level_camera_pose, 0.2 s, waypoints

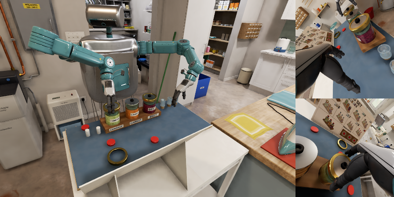R -173 436 688, 0 100 0, 19 0 -98, 96, tips 15 -12 123, 21 105 124, 4 106 125. L 211 456 804, -1 100 0, 69 1 72, 96, tips 15 13 123, 21 -106 124, 4 -107 125. Base. Camera 1480, 2 49 87, 100 -4 0
R457609422500600500519500402096t500500500i500500500m500500500 L553614451499600500569501572096t500500500i500500500m500500500 B500500500

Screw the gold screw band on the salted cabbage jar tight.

R456609422500600500556500417096 Lm501499500
